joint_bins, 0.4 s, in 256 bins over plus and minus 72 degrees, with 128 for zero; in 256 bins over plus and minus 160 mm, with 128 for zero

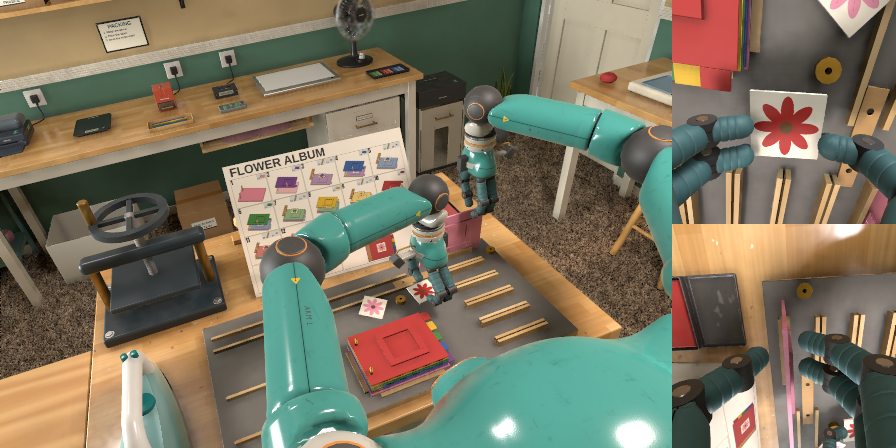R joints 98 60 -73 71 -83 94 34, 576 -277 1022, 1 0 -100, -100 2 -1, 22, tips 0 -20 145, 12 19 147, -12 19 147. L joints 104 17 -79 70 -86 85 79, 467 -100 935, 0 -1 -100, 100 7 0, 43, tips 0 32 129, 12 -28 131, -12 -28 130. Torso joints 470. Base. Camera -157 262 1638, 78 -23 -59, -35 -93 -10

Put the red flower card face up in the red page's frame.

127 128 128 128 128 127 128 44 128 128 128 128 128 128 128 128 128 125 151 129 172 128 128 144 56 128 128 128 128 128 128 128 128 128 128 128 128 128
